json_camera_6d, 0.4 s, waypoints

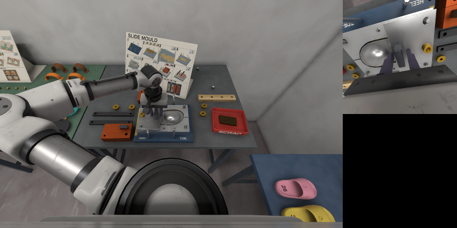R -73 -2 666, 0 58 82, -100 -1 0, 35. Base. Head 0 54. Camera 609, 0 -58 -81
{"arm": {"position": [-0.073, -0.002, 0.666], "rotation": [-0.006, 0.817, -0.576, -1.000, -0.005, 0.003], "gripper": 0.035}, "base": [0.000, 0.000, 0.000], "head": [0.001, 0.949]}

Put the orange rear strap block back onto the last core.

{"arm": {"position": [-0.073, -0.012, 0.652], "rotation": [-0.005, 0.819, -0.573, -1.000, -0.005, 0.003], "gripper": 0.035}, "base": [0.000, 0.000, 0.000], "head": [-0.001, 0.948]}
